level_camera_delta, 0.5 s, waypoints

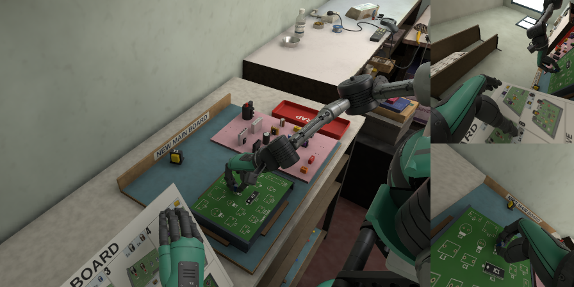R 39 698 658, -8 100 5, -77 -9 64, 4, tips 15 38 124, 24 57 125, 6 57 124, -10 43 56, -22 42 51. L -89 545 367, -39 59 71, -18 71 -68, 96, tips 15 12 123, 21 -106 124, 4 -106 125, -13 -107 122, -28 -104 102. Base. Camera 765, -2 63 78, 100 3 0

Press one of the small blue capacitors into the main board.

R500502500500500500496t502513496i498493497m500495498r500499500l500500500 L500500500 B500500500
